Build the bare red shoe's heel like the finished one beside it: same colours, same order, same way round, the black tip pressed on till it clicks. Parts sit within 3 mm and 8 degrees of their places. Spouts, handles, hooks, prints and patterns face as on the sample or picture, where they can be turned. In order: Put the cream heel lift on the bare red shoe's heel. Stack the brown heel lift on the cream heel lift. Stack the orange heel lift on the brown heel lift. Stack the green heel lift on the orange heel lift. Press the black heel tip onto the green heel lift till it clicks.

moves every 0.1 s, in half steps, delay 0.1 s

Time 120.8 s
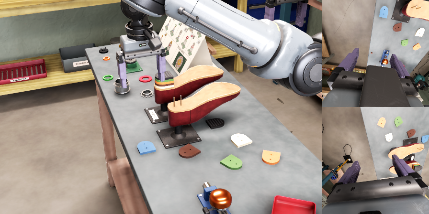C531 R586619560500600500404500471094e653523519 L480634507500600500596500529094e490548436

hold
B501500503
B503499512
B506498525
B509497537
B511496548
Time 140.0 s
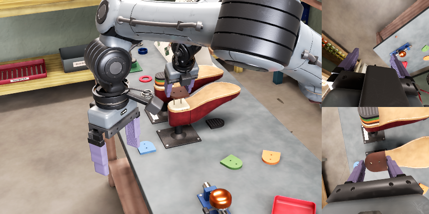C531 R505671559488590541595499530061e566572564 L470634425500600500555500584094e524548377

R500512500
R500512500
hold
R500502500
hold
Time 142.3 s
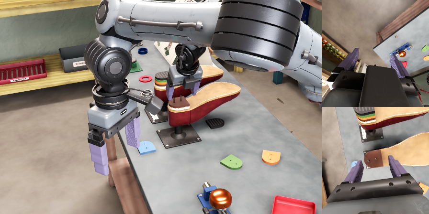C531 R509672557489591540596499529073e567571566 L470634425500600500555500584094e524548377

R602526450482526497500e519500536
R603540448478530496500e520518546
R603548448476532497500e521532550
R601550449477534499500e524538553
R599552447475534501500
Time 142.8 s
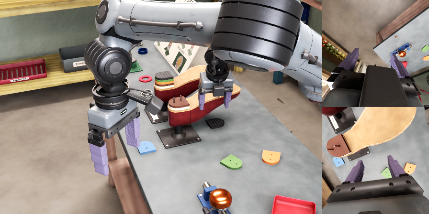C531 R536679545499596526600500505069e573571575 L470634425500600500555500584094e524548377

R597554448476532503500
R595556448478532504500
R594558451480530504500e527574542
R589560454484524503500e521576529 Le500498500
R580562459489516503500e510568514
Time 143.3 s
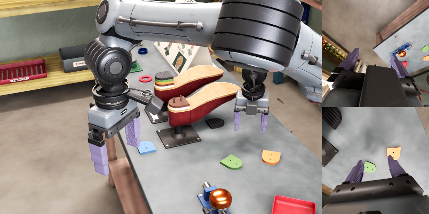C531 R563694532501600505597501475069e579587588 L470634425500600500555500584094e524548377

R560556469
R540548482
R519532492
R505516496
R500506500
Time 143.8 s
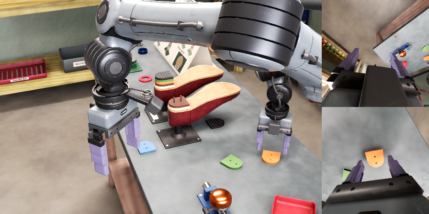C531 R577708525500600500595501468069e580602589 L470634425500600500555500584094e524548377

hold
hold
hold
R499514502
R499528502
R500530500
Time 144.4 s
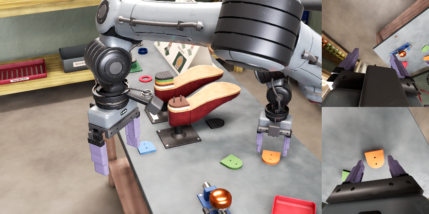C531 R577710525500600500595500468069e580603589 L470634425500600500555500584094e524548377

R500522500
R500512500
hold
hold
R500500500500500500480
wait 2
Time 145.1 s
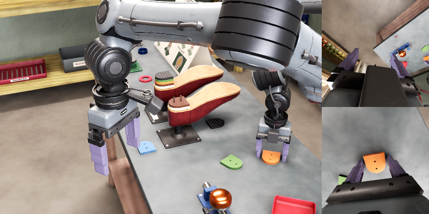C531 R577715525500600500595500468069e581607588 L470634425500600500555500584094e524548377

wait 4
R500500500500500500494
hold
hold
R500482500
R497462503
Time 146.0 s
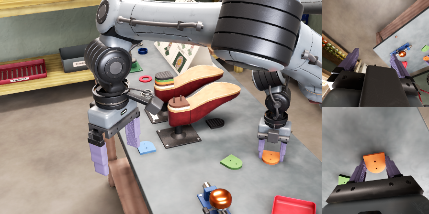C531 R577715525500600500595500468054e581607588 L470634425500600500555500584094e524548377

R482436510500506500500e501446510
R463414517499512498500e505422515
R440412531499524498500
R424422540500536500500
R413432545500544500500
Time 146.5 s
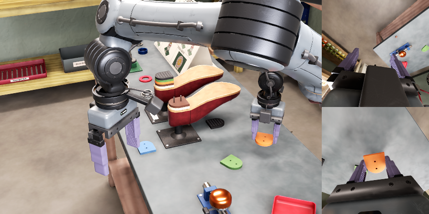C531 R569697529500600500591500459054e582592592 L470634425500600500555500584094e524548377

R406440549500548500500
R402444550500548500500e506464500
R402450548501548502500e498468494
R400454549501548502500e490474486
R400458551502548499500e479462473
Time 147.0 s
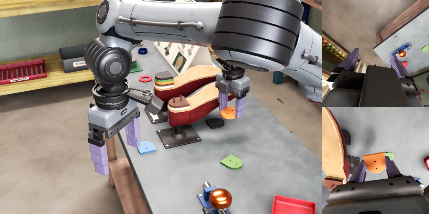C531 R543680541500600500564500423054e586581594 L470634425500600500555500584094e524548377

R399460553502544499500e473464464
R399464553501538502500e471482465
R404472550501526502500e466496462
R417482542500514500500e465502460
R440502531e471508467
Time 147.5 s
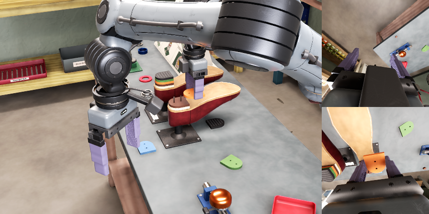C531 R516669555500600500531500405054e578575584 L470634425500600500555500584094e524548377

R464516519
R484516509
R494508502
hold
hold
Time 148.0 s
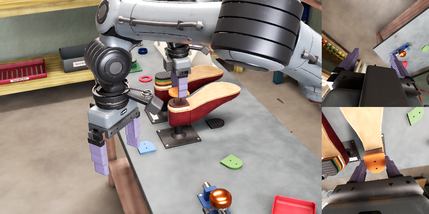C531 R506671560500600500529500404054e573577578 L470634425500600500555500584094e524548377

R500500500
hold
R500502500
R500508500501500502500
R500514500
R501520502
R501522502
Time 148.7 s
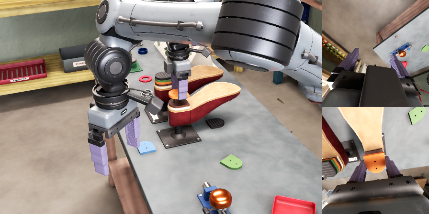C531 R506674560500600500529500404054e573578579 L470634425500600500555500584094e524548377

R500520500
R500518500
R500518500
R500516500500500500512
hold
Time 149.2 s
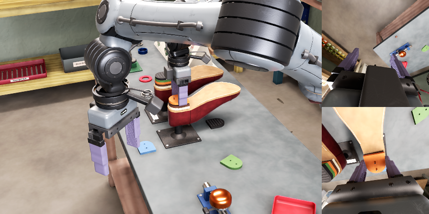C531 R506679560500600500529500404054e573582579 L470634425500600500555500584094e524548377

R500502500
hold
hold
hold
R500484500
R502466499
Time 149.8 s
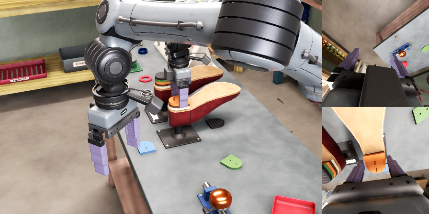C531 R506680560500600500529500404066e572582579 L470634425500600500555500584094e524548377

R505448494500492500500
R511440486500484500500
R525456474500472500500
R538484459500458500500e512472507
R546510451499440498500e509478503
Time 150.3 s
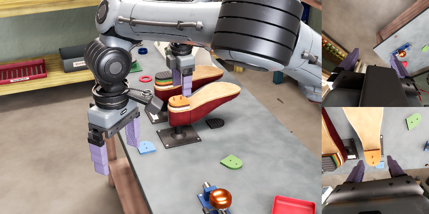C531 R509668557499600500541501409066e575574581 L470634425500600500555500584094e524548377

R549528448499424498500
R549540448500420500500
R545544449500420500500
R546546451500418500500e490502488
R546548453500418500500e490498486
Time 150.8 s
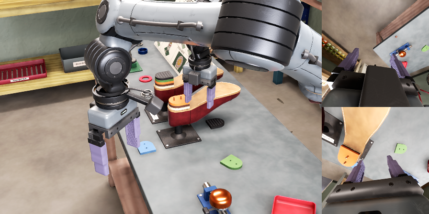C531 R522675543500600500589501455066e577572581 L470634425500600500555500584094e524548377

R544550453500420500500
R542552454499420498500
R541554454499420498500
R541556456500422500500e477516471
R544564453500434500500e474524468
